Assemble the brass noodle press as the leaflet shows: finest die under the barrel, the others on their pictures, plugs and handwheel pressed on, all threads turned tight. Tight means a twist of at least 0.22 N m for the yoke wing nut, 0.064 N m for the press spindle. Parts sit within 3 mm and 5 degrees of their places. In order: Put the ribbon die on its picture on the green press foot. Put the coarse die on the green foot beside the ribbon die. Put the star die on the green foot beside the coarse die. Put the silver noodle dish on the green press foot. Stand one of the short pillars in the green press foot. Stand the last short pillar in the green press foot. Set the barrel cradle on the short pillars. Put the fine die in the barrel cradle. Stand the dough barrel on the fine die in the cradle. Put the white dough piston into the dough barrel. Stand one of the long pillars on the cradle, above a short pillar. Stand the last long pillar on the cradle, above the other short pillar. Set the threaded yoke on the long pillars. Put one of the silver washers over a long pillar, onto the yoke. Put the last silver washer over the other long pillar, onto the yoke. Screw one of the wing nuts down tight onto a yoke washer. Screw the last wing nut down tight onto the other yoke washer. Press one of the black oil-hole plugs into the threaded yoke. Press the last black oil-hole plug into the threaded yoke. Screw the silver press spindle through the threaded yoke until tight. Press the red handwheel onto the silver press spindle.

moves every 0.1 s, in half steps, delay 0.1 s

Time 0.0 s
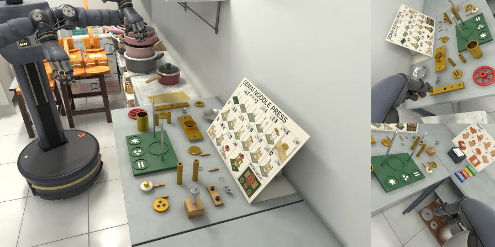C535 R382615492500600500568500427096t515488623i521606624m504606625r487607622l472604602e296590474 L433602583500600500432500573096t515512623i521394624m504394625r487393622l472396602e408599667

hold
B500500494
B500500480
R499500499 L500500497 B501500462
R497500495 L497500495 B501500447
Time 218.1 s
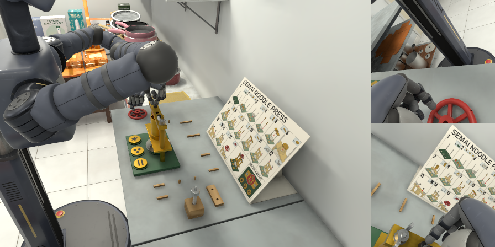C535 R474626467500600500598500519000t515538625i517554626m506544574r490540566l478539560e485557393 L444668526499600500553500585023t515479624i515427625m506457574r490459566l479461560e391598570

R500510500t501512496i502487495m501500498r500500498l500500498
R500514500t501514495i502484494m501500497r500500497l501500497
R500514500t501513496i502487495m500500497r500500497
R499518499t503523490i505478489m500500497r500500497l501501497
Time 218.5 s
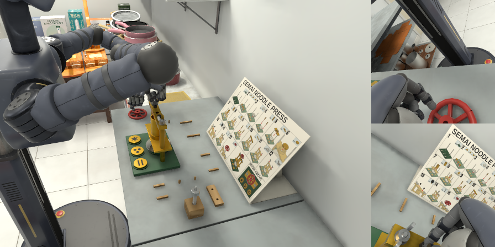C535 R474627467500600501598500519000t515540624i517550625m506544573r490540564l479539558e485558393 L443668526499600500553500585023t515479624i515427625m506457574r490459566l479461560e391598570

R499522499t502513496i502489496m500500497r500500497
R499524499t504530486i506471484m500500497l500500498
Rm500500497r500501497l500500498
Rm500500497l500500498
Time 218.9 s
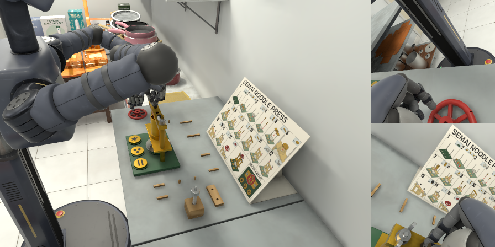C535 R474627467501600501598499519000t514541624i517550625m506544569r490540561l479540555e486558393 L443668526500600500553500585023t515479624i515427625m506457574r490459566l479461560e391598570

Rm500500497r500501498l500501498
Rm500500497r500501498l500501498
hold
Rm500501498
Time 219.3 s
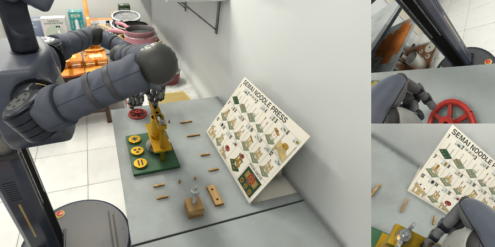C535 R474627467501600501598499519000t514542624i517550625m506544564r490541557l478541552e486558393 L443668526500600500553500585023t515479624i515427625m506457574r490459566l479461560e391598570

Rr499501499l500501499 L504500501
hold
Rr499501499
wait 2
R503502500500500500500r500501500
hold
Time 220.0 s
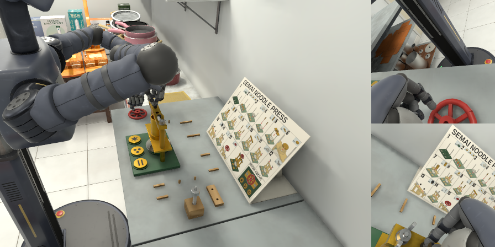C535 R474627467501600501598499519000t514542624i517550625m506545563r489542556l478542551e486558393 L443668526500600500553500585023t515479624i515427625m506457574r490459566l479461560e391598570

R501504501t504520492i504481491
Rt506529486i506472484
R500500500
hold
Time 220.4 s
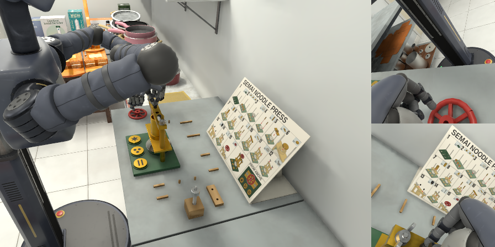C535 R474627467501600501598499519000t513542624i517550625m506545563r490543556l478542551e486558393 L444668526500600500553500585023t515479624i515427625m506457574r490459566l479461560e391598570

Rt506528487
Ri506473485
Rt506527486
R500506497t505522488i506478488m500500501
R500518497499500501500t503504495i502497497m500499505r500500503l501498503
R497522497497498503500t502482500i500520502m500499508r501496506l501498506
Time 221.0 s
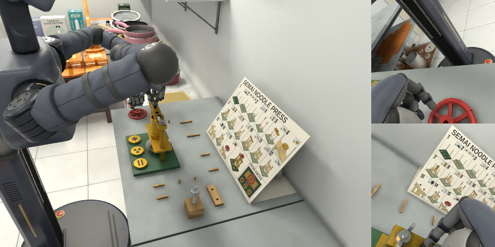C535 R474627467501600501598499519000t512542624i517549625m506545563r490543556l478542551e486558393 L444668526500600500553500585023t515479624i515427625m506457574r490459566l479461560e391598570

R496522496t501476500i499528502m500501507r500498505l501498507
Rt500478501i498530502m500500506
Rt500489501m500499504r500500502l500499503
Rt501498501i499503500r500500502
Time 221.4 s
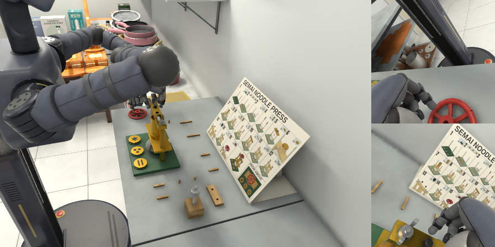C535 R474630467500600500598500520024t513520623i516574626m506545572r490541562l479540558e486560393 L444668526499600500553500585023t515479624i515427625m506457574r490459566l479461560e391598570

Ri500497500r500500502
Ri500495500r500500502 L500500500
Rt501501500r500500502
hold
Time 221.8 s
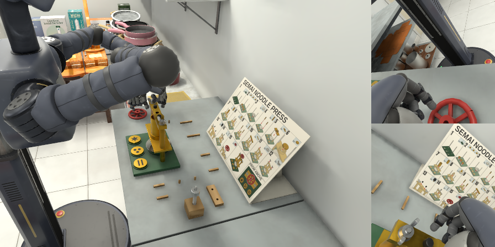C535 R473630467500600500598500520027t514518624i516576626m506543574r490540564l478539559e486560393 L444668526500600500553500585023t515479624i515427625m506457574r490459566l479461560e391598570

Rt500501500
Rt500501500i499499500
Rt500501500
R500490500t500501500i499499499
R500474500
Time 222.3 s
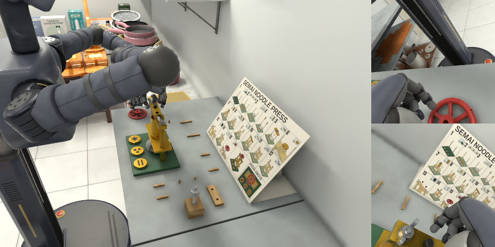C535 R473630467500600500598500520025t515519624i515574626m506543574r490540566l479539559e486560393 L444668526499600500553500585023t515479624i515427625m506457574r490459566l479461560e391598570

R500450500i500499500
R500428500500498500500
R507426480500494500500
R521442441500490500500e490480410
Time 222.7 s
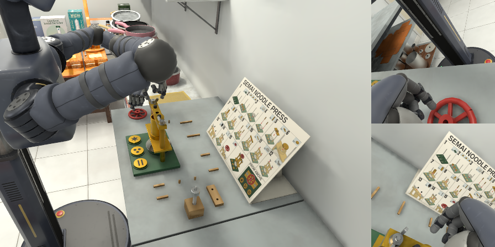C535 R474618467500600500598500521024t515520624i515574626m506543574r490540566l479539559e485555391 L444668526499600500553500585023t515479624i515427625m506457574r490459566l479461560e391598570

R536474409500488500500
R547510391500486500500
R553536387499484501500
R556544387499484501500e468568347
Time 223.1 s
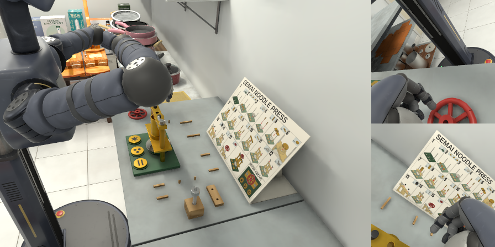C535 R482615447500600500595500530024t515520624i515573626m506543574r490540566l479539559e483557367 L444668526499600500553500585023t515479624i515427625m506457574r490459566l479461560e391598570

R555544388500486500500e448570351
R553542387500486500500e432576361
R553542387500486500500e420580374
R555544388499486499500e411572390
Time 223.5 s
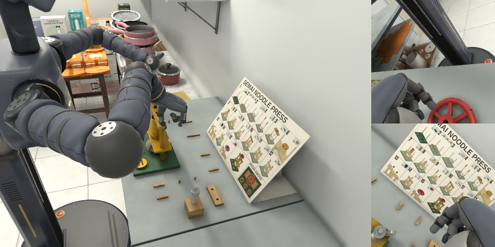C535 R494624423499600500591501541024t515520624i515573626m506543574r490540566l479539559e473572335 L444668526499600500553500585023t515479624i515427625m506457574r490459566l479461560e391598570

R556544387499486499500
R555542388500486500500
R552542391500486500500
R550544400500486500500
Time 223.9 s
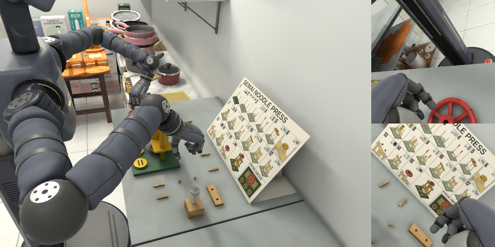C535 R506634399499600500587501550024t515520624i515573626m506543574r490540566l479539559e453587314 L444668526499600500553500585023t515479624i515427625m506457574r490459566l479461560e391598570

R537546426499490499500
R519548464
R505538491
hold
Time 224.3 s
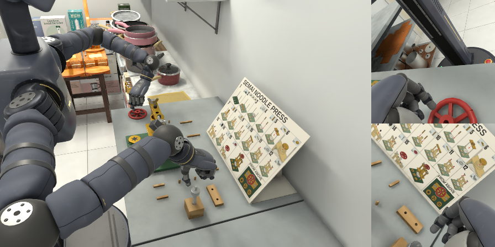C535 R512644386499600500584501555024t515520624i515573626m506543574r490540566l479539559e443592309 L444668526499600500553500585023t515479624i515427625m506457574r490459566l479461560e391598570

R499504501501500499500
hold
R499500499
hold
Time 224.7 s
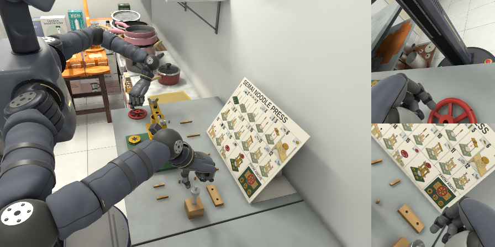C535 R512645386500600500584500555024t515520624i515573626m506543574r490540566l479539559e443592309 L444668526499600500553500585023t515479624i515427625m506457574r490459566l479461560e391598570

hold
L497500500
hold
hold
hold
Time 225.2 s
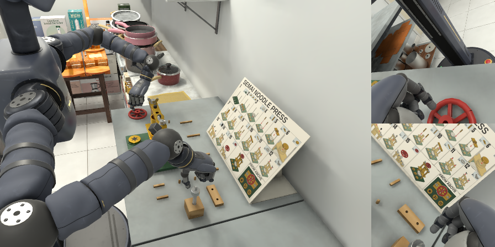C535 R512645386500600500584500555024t515520624i515573626m506543574r490540566l479539559e443592309 L444668526500600500553500585023t515479624i515427625m506457574r490459566l479461560e390598570

R501514501
R501530501
R500536500499498501500
R499534499
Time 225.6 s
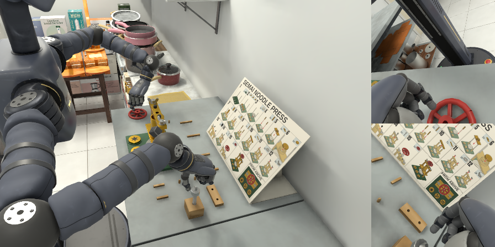C535 R512649386500600500584500555024t515520624i515573626m506543574r490540566l479539559e443592309 L444668526499600500553500585023t515479624i515427625m506457574r490459566l479461560e390598570

R500530500500500500500
R500526500
R499514501
hold
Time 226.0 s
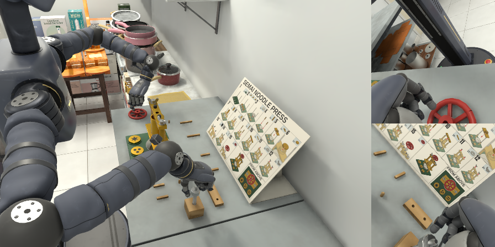C535 R512655386500600500583501555024t515520624i515573626m506543574r490540566l479539559e444593309 L444668526499600500553500585023t515479624i515427625m506457574r490459566l479461560e390598570

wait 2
Rt500504500i500494500
hold
Rt500504500i500494499
Rt500504500i500493499
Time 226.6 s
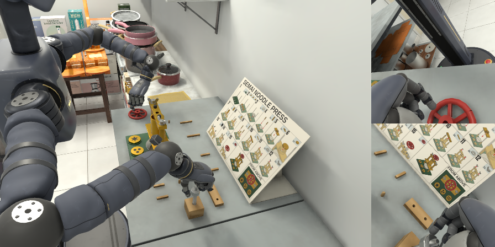C535 R512655386500600500583500555019t515522624i515569626m506543574r490540566l479539559e444593309 L444668526499600500553500585023t515479624i515427625m506457574r490459566l479461560e390598570

Rt500504500i500495500
Rt500504500i500496500
Rt501506499i501495499m500500499
Rt501513497i502488496m500500497r500500497l501500498
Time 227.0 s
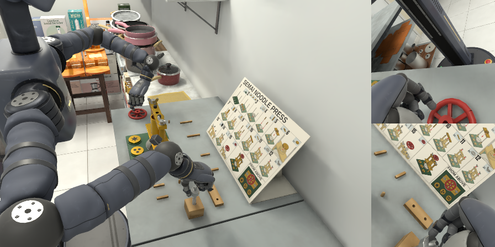C535 R512655386500600500583500555014t515525625i515565626m506543574r490540566l479539559e444593309 L444668526499600500553500585023t515479624i515427625m506457574r490459566l479461560e390598570

Rt502519494i503482493
Rm500500497r500500497l501500497
R500488500t502520494i503481493m500500497r500500497l501500497
R500464500i503481494m500500497
R500442508500498500500m500500497r500500497l500500498
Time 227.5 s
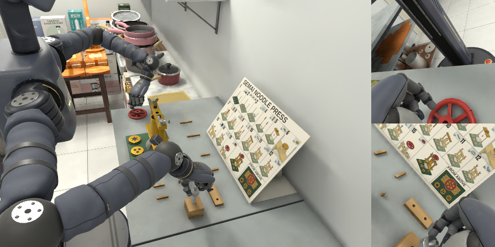C535 R512654386499600500583501555012t515527624i515564625m507544570r490540562l479539556e444593309 L444668526499600500553500585023t515479624i515427625m506457574r490459566l479461560e390598570

R501432523500492500500m500500497l500500498
R505426548500484500500m500500497r500501497l500500498
R510418573500476500500e558468531 L500500500
R510412590500472500500m500500497r500501498l500501498e572454546
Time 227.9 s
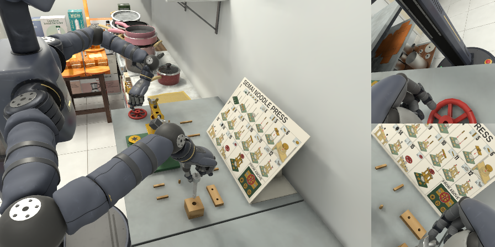C535 R513641391500600500580500560012t515527624i515564625m507544566r490540559l479539554e447591311 L443668526499600500553500585023t515479624i515427625m506457574r490459566l479461560e390598570

R509410597500470500500
R508410599500468500500
R507408600500468500500m500501499r499501499l500501499
R497414599500468500500
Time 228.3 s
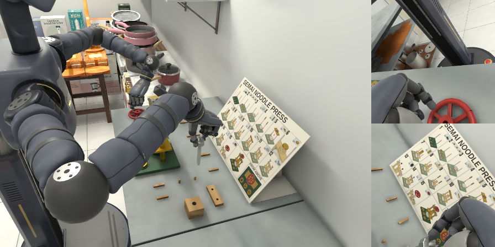C535 R515622411500600500565501576012t515527624i515564625m507544563r490541557l479540552e463580322 L444668526499600500553500585023t515479624i515427625m506457574r490459566l479461560e390598570

R481420602500466500500e550448570
R456436600501464501500e540454566
R427456596503464500500e530464556
R404476586501466499500e524474548
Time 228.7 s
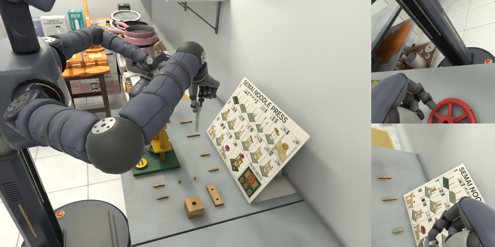C535 R511605433499600499543501590012t515527624i515564625m507545563r490542556l478541551e474570337 L444668526499600500553500585023t515479624i515427625m506457574r490459566l479461560e390598570

R394490576500466500500e521476546
R392498569501468501500e518478546
R397500566501472501500e517478550
R418506553500478500500
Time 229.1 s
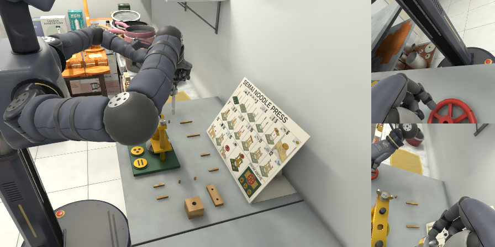C535 R489602450500600499519501598012t515527624i515564625m507545563r490542556l478541551e479564348 L443668526499600500553500585023t515479624i515427625m506457574r490459566l479461560e390598570

R449516532500486500500
R474518514501492501500
R492510503
hold
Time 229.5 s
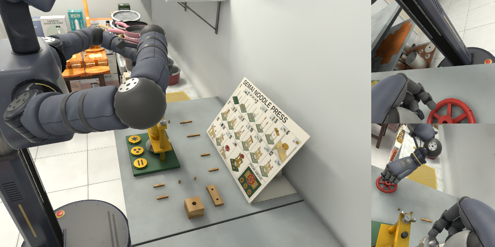C535 R476605458500600499507501600012t515527624i515564625m507545563r490542556l478541551e482562355 L443668526499600500553500585023t515479624i515427625m506457574r490459566l479461560e390598570

hold
hold
R500500500
R500504500
